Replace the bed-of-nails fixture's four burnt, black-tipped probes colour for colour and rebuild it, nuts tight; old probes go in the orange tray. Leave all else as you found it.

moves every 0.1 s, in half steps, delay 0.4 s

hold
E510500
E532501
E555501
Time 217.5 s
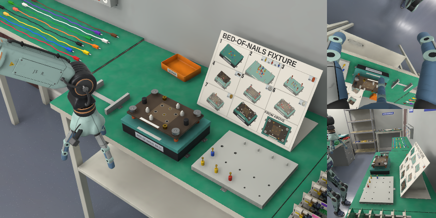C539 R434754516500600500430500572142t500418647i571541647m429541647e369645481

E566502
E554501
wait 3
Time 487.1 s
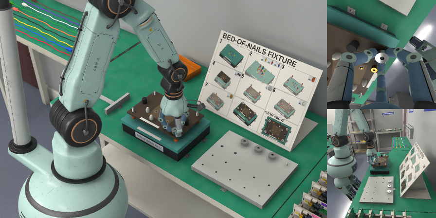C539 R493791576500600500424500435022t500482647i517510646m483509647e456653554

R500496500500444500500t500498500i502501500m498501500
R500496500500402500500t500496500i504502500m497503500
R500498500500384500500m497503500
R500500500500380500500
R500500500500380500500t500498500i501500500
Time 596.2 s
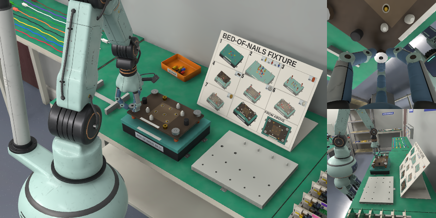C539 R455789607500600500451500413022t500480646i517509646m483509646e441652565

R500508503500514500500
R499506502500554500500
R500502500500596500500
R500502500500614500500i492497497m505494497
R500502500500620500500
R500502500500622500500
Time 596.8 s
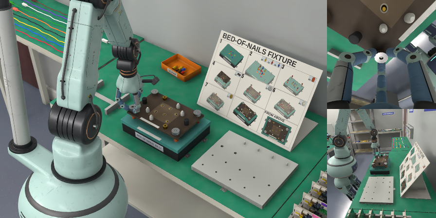C539 R455791608500600500428500430022t500481646i517509646m484510646e442653566

R500502500500622500500
R500502500500620500500
R500502500500620500500
R500502500500622500500
R501502498500620500500
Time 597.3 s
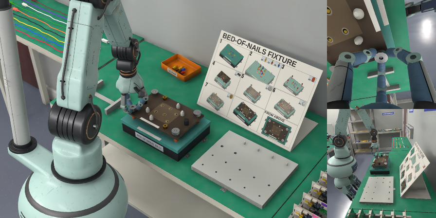C539 R455791608500600500406500534022t500481646i517510646m483509646e441653566

R501502498500622500500
R500502500502620501500
R501502498502618501500
R501502498499620502500
R500502500499620502500
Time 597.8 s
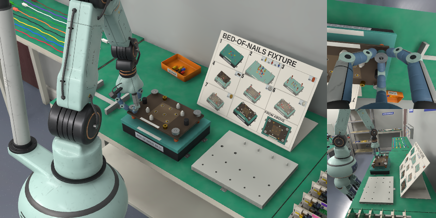C539 R455791608501600500490500599022t500481646i516510646m483509646e441653566

R501502498500622500500
R500502497500620500500
R498502499500620500500
R498502499500618500500
R498502499500620500500
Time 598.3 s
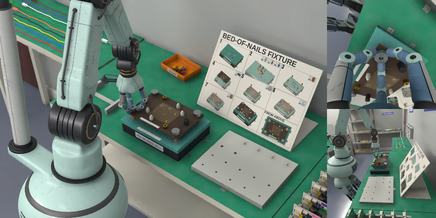C539 R455791608500600500585500552022t500481646i517510646m483509646e442653566

R500502497500622500500
R498502499500620500500
R498502499500620500500
R498502499500620500500
R498502499500622500500
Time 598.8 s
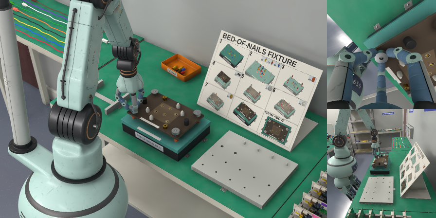C539 R455791608500600500590500456022t500481646i517510646m483509646e442653566

R500502500500612500500
R500502500500570500500
hold
R499502502500504500500
hold
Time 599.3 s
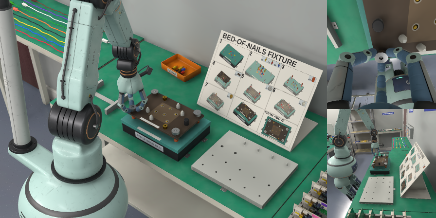C539 R455791608500600500502500400022t500481646i517510646m483509646e442653566

hold
R500498500500494500500t500504499i495497498m505496498
R500496500500482500500t500501499i498499499m502499499
R500496500500442500500t500499500i501501500m499501500
R499498502500402500500t500497500i503501500m497502500
R499498502500384500500i503501500
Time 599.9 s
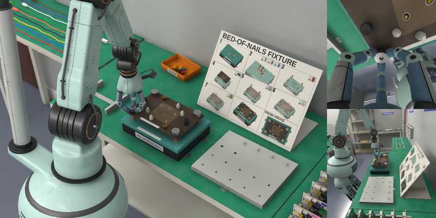C539 R455791608500600500490500400022t500481646i517510646m483509646e442653566

R498500499500382500500
R501500498500378500500i502501500m499501500
R500500500500378500500t500499500m499501500
R500500500500382500500
R500500500500382500500
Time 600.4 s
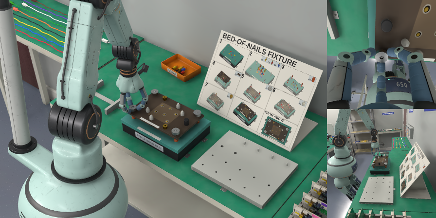C539 R455791608500600500560500420029t500478646i519511647m480511646e441653566

R500500500500380500500t500499500
R500500500500380500500
R500500500500380500500
R500500500498380499500
R500500500498380499500
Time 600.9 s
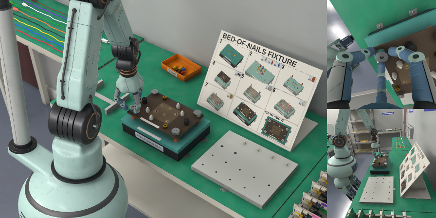C539 R455791608500600500595500530031t500476646i521512647m479512646e441653566

R500500500500380500500
R500500500500380500500
R500500500500378500500
R500500500500380500500
R500500500498380499500
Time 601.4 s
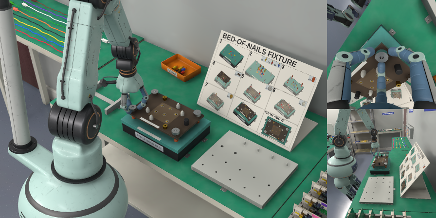C539 R455791608501600500525500597032t500476646i521512647m479512646e441652566

R500500500498380499500
R500500500500380500500
R500500500500380500500
R500500500500380500500
R500500500500380500500
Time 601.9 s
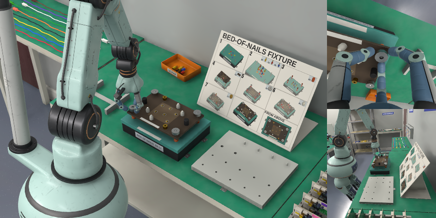C539 R455791608500600500417500555032t500476646i521512647m479512646e441652566

R500500500500380500500
R500500500500380500500
R500500500500390500500
R500500500500428500500
hold
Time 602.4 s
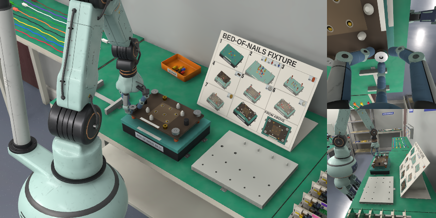C539 R455791608500600500414500449032t500476646i521512647m479512646e441652566

hold
hold
Rt500504500i496498500m504498500
R500500500501502498500
R500500500500504500500t500504500i496498500m504498500
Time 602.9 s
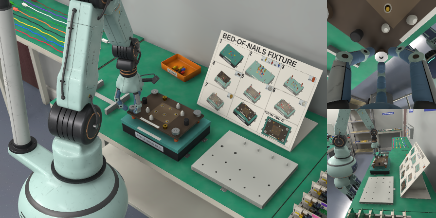C539 R455791608499600500452500412032t500476646i521512647m479512646e442653566

R500500500500514500500i496497500m504498500
R500500500500554500500t500499500i500499500m504498500
R500500500500596500500t500502499i497498498m503498498
R500500500500616500500t500507497i489496495m508494495
R502500501500620500500t500512495i484492492m514490492
R502500501500620500500t500513495i484491492m515489491
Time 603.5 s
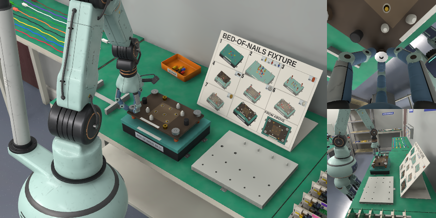C539 R455791608500600500437500423024t500479647i518509647m483510647e441652566

R502500501500622500500t500512495
R502500501500622500500
R502500501500620500500m514488491
R501500498500620500500
R501500498500620500500
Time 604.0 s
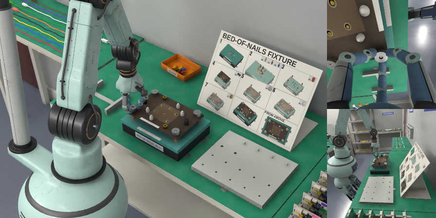C539 R455791608500600500401500510021t500481646i516509646m486511646e441653566

R501500498500622500500
R501500498502620501500
R501500498502620501500
R501500498500620500500
R500500497500620500500
